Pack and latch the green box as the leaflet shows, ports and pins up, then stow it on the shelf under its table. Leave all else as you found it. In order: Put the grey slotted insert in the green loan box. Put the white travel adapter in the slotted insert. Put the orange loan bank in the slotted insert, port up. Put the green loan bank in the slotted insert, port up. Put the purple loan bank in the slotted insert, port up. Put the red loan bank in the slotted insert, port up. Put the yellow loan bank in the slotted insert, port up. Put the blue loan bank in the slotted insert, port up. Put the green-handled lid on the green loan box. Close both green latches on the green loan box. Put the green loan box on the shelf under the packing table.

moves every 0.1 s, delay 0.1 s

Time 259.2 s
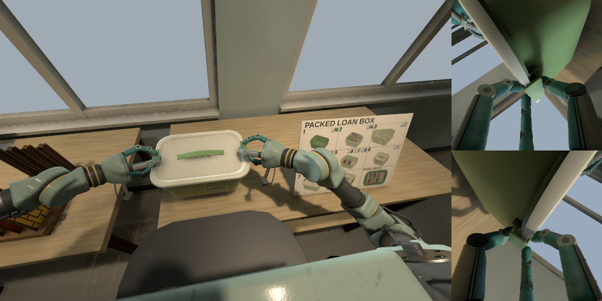C549 R518607341424534556473406520029t500469647i514506642m481510645e613618271 L442607329568534565475594477027t500531647i515492643m486491643e358563240 E491549

Rm507496496 Lt500490497i502499501m498500501
Rm507496497 Lt500491497i502499500m497499500 B494497500
Ri499499500 B483490500
Rm506497497 B471483500
Lt500487496i497502499m503502499 B460477500
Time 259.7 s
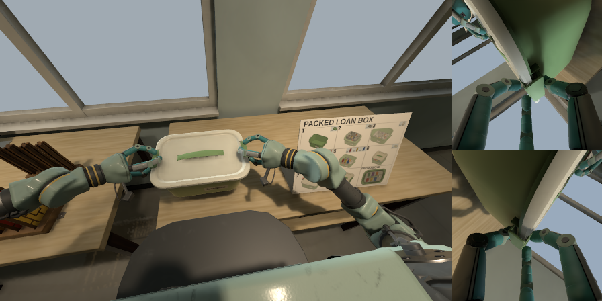C549 R518607340424535555472406521029t500469647i514506642m482511644e614618270 L442607328568534564475594476032t500533648i517490644m483490644e359562239 E491549

Lt500482494i492505496m509505496 B452472500
Rt500512496m504497498 L505498495t500480493i490506495m510506495 B447469500
Ri501500500 L502498498t500483494i494503497m506504497 B447469499
Rt500511496m504498498 Lt500486495i500501500m500503500 B450471499
Lt500488496i504499502m495501502 B456475500
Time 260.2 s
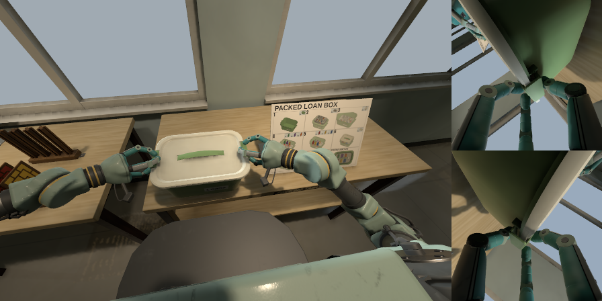C549 R517606341424534556473406520029t500469647i514506642m481510644e611618274 L441606329568534565475594477022t500531647i511493641m489491641e356563243 E491549

Ri499502500 Lt500490497i507498503m493500503 B465480500
Rt500512496i498501500m506497498 Lt500491497i507498503m493499503 B477486500
Ri498500499m506497497 Lt500492497i504497501m496498501 B489493500
Rm507497497 Lm498498500 B495495500
L498501502t500489496i499500499m501500499 B493488500
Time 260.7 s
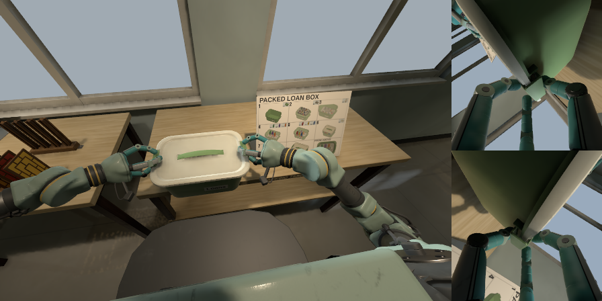C549 R517607342424534556473406520029t500470647i513507642m481510645e612618274 L441606330568534565475594477033t500533648i518490644m483490644e357563242 E491549

Rm506497497 Lt500484495i494504497m506504497 B486478500
Lt500478492i487508493m513508493 B479469499
Rm504496498 Lt500477491i487507493m513508493 B473461499
Rt500512496i501500501 Lt500480492i493504497m508507495 B468453499
L503496497t500484494i500502501m500504500 B465448500
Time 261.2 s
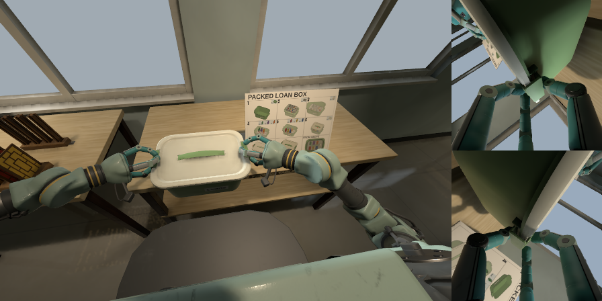C549 R519606340424534556473406520028t500470647i513507642m482510644e612618271 L442607329568534565475594477019t500530647i507493639m492491640e357563241 E491549

Lt500486496i505499503m496502502 B464446499
Ri499500500 Lt500489497i508498504m494500503 B463445499
Rt500511496 Lt500491497i509497504m492499503 B463444499
Ri500501500m504498498 Lt500492497i509497503m491497503 B464446500
Lt500493497i507497502m492497502 B466450499
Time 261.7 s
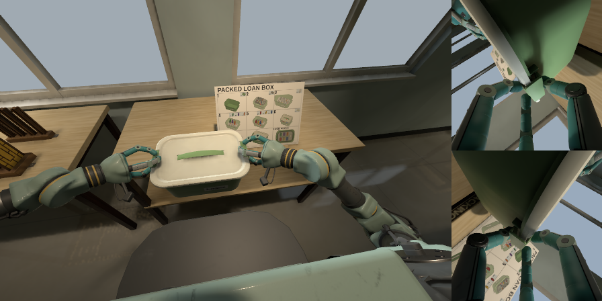C549 R518607341424534556472406520029t500469647i513507643m481510644e610618273 L441607329568534565475594477028t500532648i515491643m486491643e355563241 E491549

Lt500491497i503499501m497499501 B469455499
L500500499t500485495i496502498m504503498 B474462499
Rt500511496i499499499m505497497 L499500500t500478493i487507494m513507494 B480471500
Rt500512496 Lt500473489i481510489m518511489 B487480500
Rm506497497 Lt500477491i487507493m512508493 B493490500
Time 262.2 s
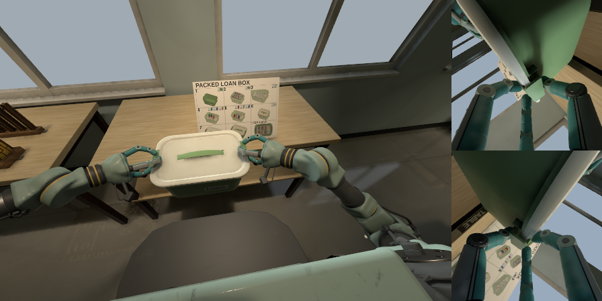C549 R517607341424534556473406520029t500470647i513508642m481510644e610618273 L441607330568534565475594477023t500530647i512493641m488491642e356563242 E491549

Rt500513495i498499499m507496497 Lt500481493i498503499m502505499
Lt500485495i508500504m494503503
Rm508496497 Lt500488496i507498504m494500503
Rt500513495 Lt500490497i509497504m492499503
Ri498498499m508496496 Lt500493498i507497502m492497503
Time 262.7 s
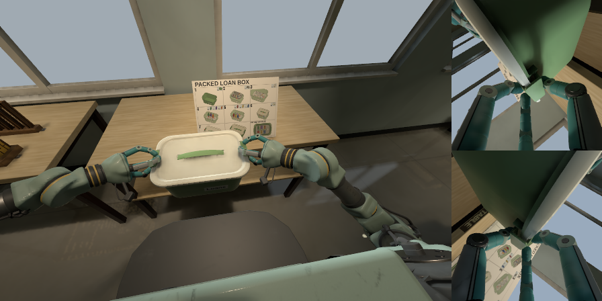C549 R518607341424535556472406521028t500470647i512508642m481510644e614618271 L442607329568534565475594477022t500531647i511492642m490492641e359563240 E491549

Lt500494498i507497502
Ri499498499 Lt500492497i504498501m495499501
Lt500486496i498502499m502502499
Lt500480493i490506495m509506495
L501497498t500474490i483510491m516509491
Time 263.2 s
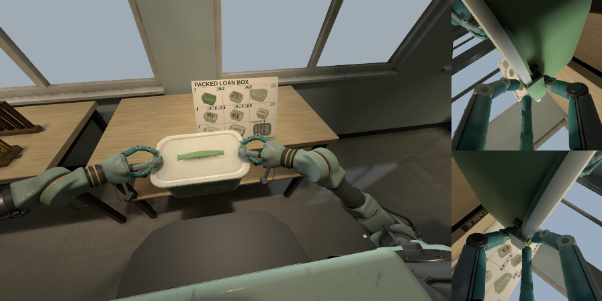C549 R518607341424534556473406520028t500470647i513507642m482511644e613618271 L442607329568534565475594477032t500533648i517490643m483490643e359563240 E491549

Lt500478491i488507493m512507493
Rt500515495i498498499m508495496 Lt500481493i496503498m504506498
Lt500484494i502501501m498503501
L501498498t500486496i505499503m495501503
R501498498 L501500498t500489496i507498503m493500503
